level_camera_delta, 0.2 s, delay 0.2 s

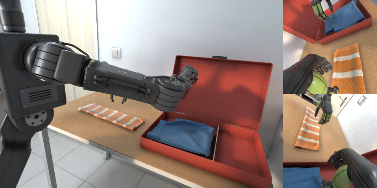R 150 340 804, -1 100 0, -50 -1 87, 48, tips 15 16 124, 21 78 125, 4 79 125, -13 79 122, -27 81 110. L -133 379 956, -6 100 0, -100 -6 4, 48, tips 15 -15 124, 21 -79 125, 4 -79 125, -13 -79 122, -28 -81 110. Base. Camera 501, 1 33 95, 100 -4 0

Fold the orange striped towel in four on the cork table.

R518500483500472499501t500500500i500500500m500500500r500500500l500500500 L571518451500528499499t500500500m500500500r500500500l500500500 B500500500
